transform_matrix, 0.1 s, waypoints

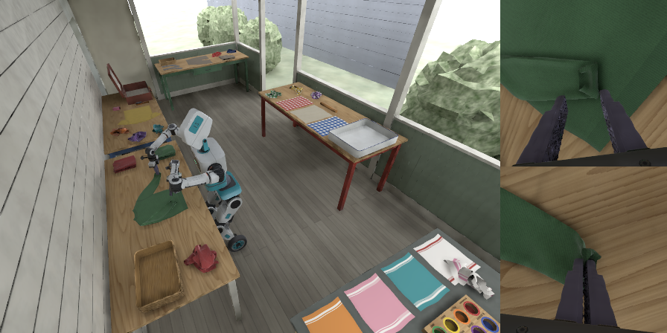R 461 -365 63, 2 -6 -100, -46 -89 5, 3. L 390 15 103, 33 20 -92, -71 -59 -39, 44. Base. Camera 387 1572 1506, -32 -70 -64, -89 45 -5
right matrix: 0.888 -0.459 0.022 0.461 -0.457 -0.887 -0.064 -0.365 0.049 0.047 -0.998 0.063; gripper: 0.003
left matrix: 0.620 -0.710 0.333 0.390 -0.783 -0.589 0.201 0.015 0.053 -0.386 -0.921 0.103; gripper: 0.044
base: 0.000 0.000 0.000

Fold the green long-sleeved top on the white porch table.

right matrix: 0.917 -0.399 0.023 0.459 -0.396 -0.914 -0.086 -0.355 0.055 0.069 -0.996 0.077; gripper: 0.002
left matrix: 0.662 -0.674 0.328 0.402 -0.745 -0.640 0.188 0.028 0.083 -0.369 -0.926 0.110
